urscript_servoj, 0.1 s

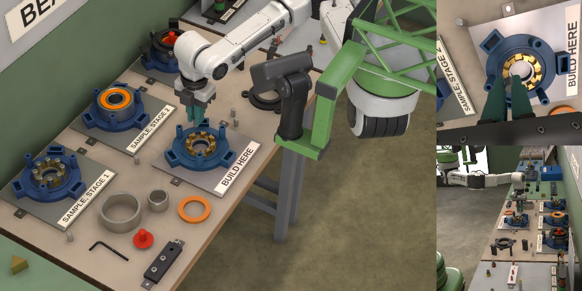R joints 52 96 -100 124 90 -79 -17, 788 -1 99, 0 -1 -100, -100 4 0, 13. Torso joints 405. Base. Camera 91 1066 1364, 35 -59 -73, -86 -51 0
servoj([0.9158, 1.6777, -1.7426, 2.1576, 1.5646, -1.3747, -0.2957])
rq_move(221)
set_torso([0.405])
set_base([0.000, 0.000, 0.0000])

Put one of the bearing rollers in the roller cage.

servoj([0.8732, 1.6420, -1.7745, 2.1210, 1.5184, -1.3593, -0.3172])
rq_move(230)
set_base([0.000, 0.000, 0.0002])
